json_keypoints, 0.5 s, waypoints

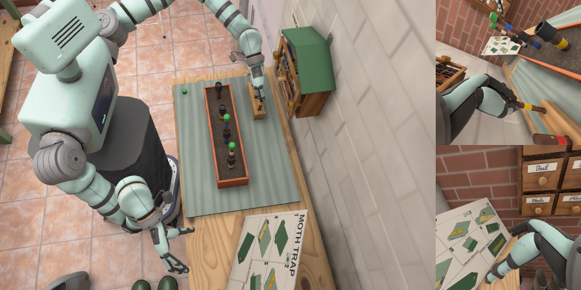R 430 -412 1044, 75 -2 -66, -4 -100 -2, 81, tips 13 -10 103, 18 89 104, 3 90 105. L 608 156 949, 32 -14 -94, -16 97 -20, 4, tips 13 -31 104, 20 -46 105, 5 -50 105. Base. Camera 531 -505 1857, -6 44 -90, 99 10 -2
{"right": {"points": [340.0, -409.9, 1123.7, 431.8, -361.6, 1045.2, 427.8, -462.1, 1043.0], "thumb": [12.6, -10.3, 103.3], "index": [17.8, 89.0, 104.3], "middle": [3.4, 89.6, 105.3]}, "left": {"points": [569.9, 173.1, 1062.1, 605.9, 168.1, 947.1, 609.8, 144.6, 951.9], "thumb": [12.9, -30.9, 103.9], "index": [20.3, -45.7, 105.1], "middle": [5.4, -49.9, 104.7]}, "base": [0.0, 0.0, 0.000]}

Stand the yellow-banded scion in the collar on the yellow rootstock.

{"right": {"points": [339.3, -410.5, 1123.3, 431.4, -362.2, 1045.1, 427.3, -462.7, 1043.0]}, "left": {"points": [531.2, 152.6, 1122.6, 567.2, 145.5, 1007.9, 570.4, 126.1, 1011.9], "thumb": [13.9, -40.9, 100.4], "index": [19.0, -42.2, 103.6], "middle": [4.6, -44.1, 102.2]}, "base": [-0.1, -0.3, -0.001]}
